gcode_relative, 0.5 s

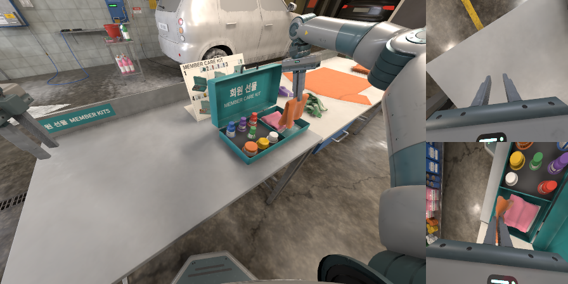R 680 -461 1035, -28 -19 -94, 78 53 -34, 6. L 468 434 1042, 0 0 -100, 99 10 0, 34. Base. Head -7 45. Camera 136 -9 1348, 70 -9 -71, -12 -99 0

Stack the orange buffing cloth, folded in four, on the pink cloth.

T1 G91 G1 X11.9 Y5.8 Z-19.2 A1.4 B-1.8 C-0.1 S5.4
